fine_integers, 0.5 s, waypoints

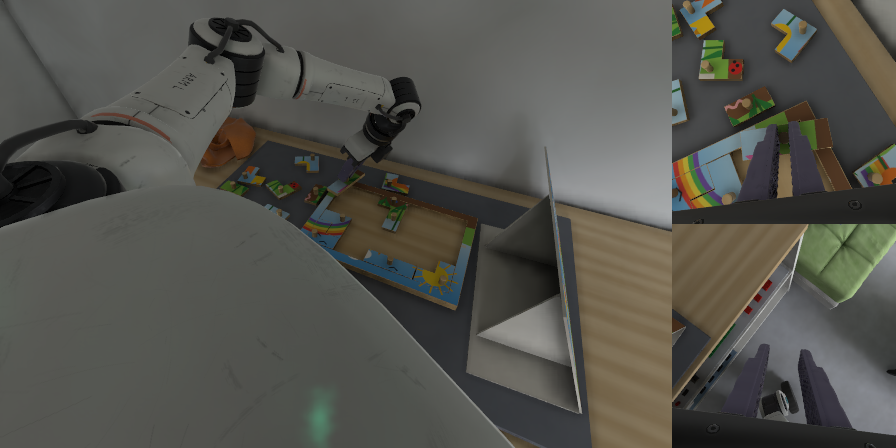R 360 -271 304, 22 -12 -97, -49 -87 0, 34. L 494 562 85, -10 46 -88, 98 21 1, 12. Base. Head 55 47. Camera 116 65 570, 39 56 -73, 82 -57 0
36034,-27099,30446,29572,-7779,3741,3399,49384,56210,8488,-17123,-21229,-4378,1186,0,0,0,9607,8193

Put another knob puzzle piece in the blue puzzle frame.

36041,-27094,30458,29575,-7782,3742,3398,47191,54943,6345,-13795,-23207,-3502,6,0,1,-3,9605,8193
